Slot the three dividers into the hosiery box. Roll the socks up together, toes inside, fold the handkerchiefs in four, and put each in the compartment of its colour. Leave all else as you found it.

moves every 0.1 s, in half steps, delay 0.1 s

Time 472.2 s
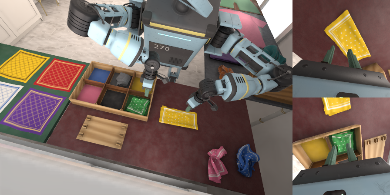C559 R512660353498599487478487403030e446572376 L580673337500600500413500451040e656603342

R437490502504500500500 L482502495500522500500
R436490499504500500500 L482502495500522500503
R435490501504500500500 L482502495500522500500
R435488501504500500500e455502549 L481502495500522500500
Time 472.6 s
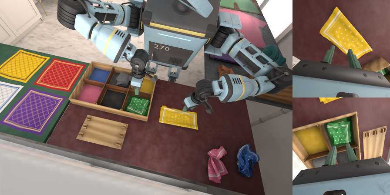C559 R499658353499599490479490403030e433573386 L577673335500600500406500467043e652603339

R435488501504500500500e465500547 L480502497500522500500
R435490501504500501500 L482500495499524502500
R435490501504500501500 L482500495499524502500e479494492
R437490502504500500500 L482502495500522500500
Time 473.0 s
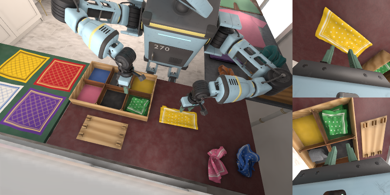C559 R484655353499600493479493403030e424574397 L573674334500600500401500484043e648603337

R435488501504500500500 L481502495500522500500
R435488501504500500500 L481502495500524500500
R435490501504500500500 L482502497500524500500
R440490500504502500500 L484502498500522500500
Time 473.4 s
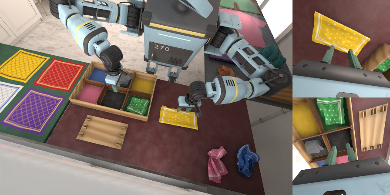C559 R471653354500600497479497402030e417577407 L568674333500600500400500502043e644603335

R452492501504502500500 L486500497500516500500
R468494500e489516517 L491500496500510500500
R485498501e492514510 L496502499500506500500
Re497508503
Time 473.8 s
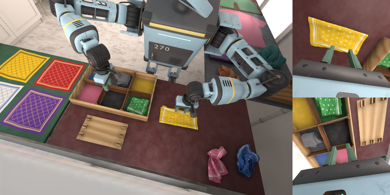C559 R460651354501600499478500402030e413581414 L565674333500600500401500514043e641603334

L500500500
hold
R501498498
hold
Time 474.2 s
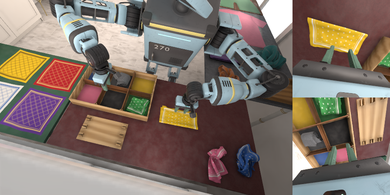C559 R460651354500600499478500402030e412582414 L565674333500600500401500515043e640603334

L493506502
L481510504
L466518504498500499500
L453524505
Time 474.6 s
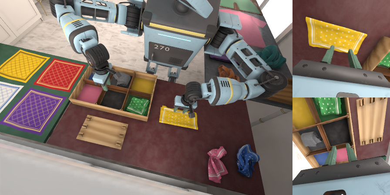C559 R460651354500600499478499402030e412582414 L563675333500600501401500516043e638604333

L448528508499502497500e439512485
L448530508499502497497e434512488
L448530508
L450534507500500500500
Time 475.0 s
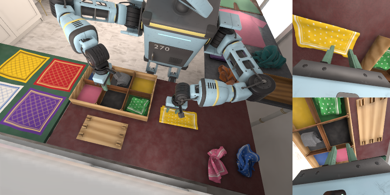C559 R460651354500600499478499402030e413581414 L553681334502600499401502516040e626607330

L464542505
L478550502498500499500
L490550503
L497538501
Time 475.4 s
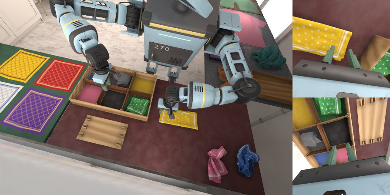C559 R460651354500600499478500402030e413581414 L544690335503600499401503516040e616613330

L500522500500500500500
hold
hold
hold
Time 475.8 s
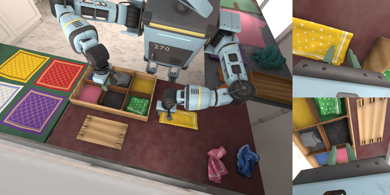C559 R460651354500600499478499402030e413581414 L544696336503600499401503516040e615616330

hold
L501504498
L500506500
L500508500
L500508500
